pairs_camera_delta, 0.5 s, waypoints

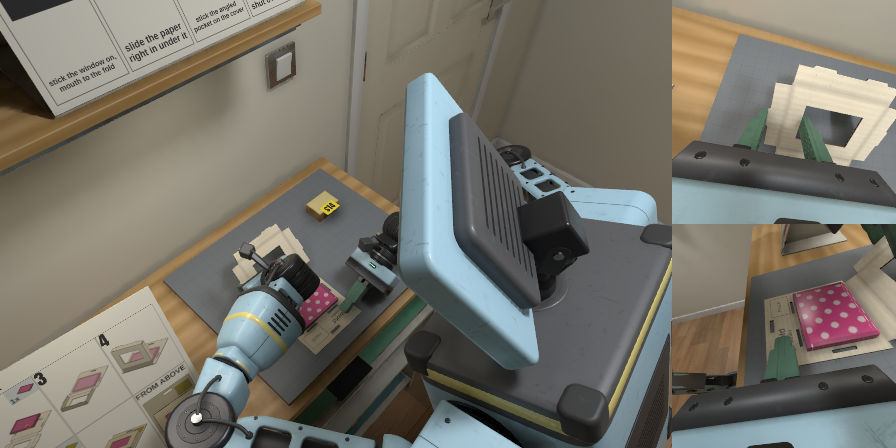R 22 180 1109, -61 79 -3, -72 -54 43, 0. L -181 124 1098, -51 12 85, 69 -54 49, 45. Base. Camera 990, 3 -65 -76

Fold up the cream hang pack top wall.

R: position x=+2 y=+7 z=+10 rotation rx=+1.0 ry=+1.0 rz=-1.2 | L: position x=+9 y=+1 z=-9 rotation rx=+6.2 ry=-4.6 rz=+4.3 grip=-6 | base forward=+0 left=+0 turn_left=+0.0
